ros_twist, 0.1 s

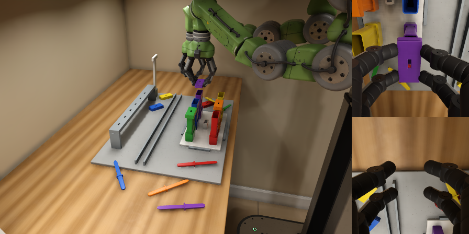R 508 -304 108, 0 0 -100, -100 0 0, 32, tips 18 -24 147, 18 24 146, -18 24 147, -18 -24 147. L 439 -82 164, 0 0 -100, 100 -3 0, 22, tips 18 17 146, 18 -20 146, -18 -20 146, -18 18 146. Base. Camera 297 865 549, 21 -85 -49, -97 -24 0

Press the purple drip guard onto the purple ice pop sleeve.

right_twist: {linear: {x: 0.000, y: 0.000, z: 0.000}, angular: {x: 0.00, y: 0.00, z: 0.00}}
right_gripper: {position: 0.033}
right_thumb: {thumb_x: 0.000, thumb_y: 0.000, thumb_z: 0.000}
right_index: {index_x: 0.000, index_y: 0.000, index_z: 0.000}
right_middle: {middle_x: 0.000, middle_y: 0.000, middle_z: 0.000}
right_ring: {ring_x: 0.000, ring_y: 0.000, ring_z: 0.000}
left_twist: {linear: {x: 0.002, y: -0.011, z: -0.093}, angular: {x: 0.00, y: -0.09, z: 0.04}}
left_gripper: {position: 0.007}
left_thumb: {thumb_x: 0.000, thumb_y: 0.000, thumb_z: 0.000}
left_index: {index_x: 0.000, index_y: 0.000, index_z: 0.000}
left_middle: {middle_x: 0.000, middle_y: 0.000, middle_z: 0.000}
left_ring: {ring_x: 0.000, ring_y: 0.000, ring_z: 0.000}
cmd_vel: {linear: {x: 0.000, y: 0.000}, angular: {z: 0.00}}
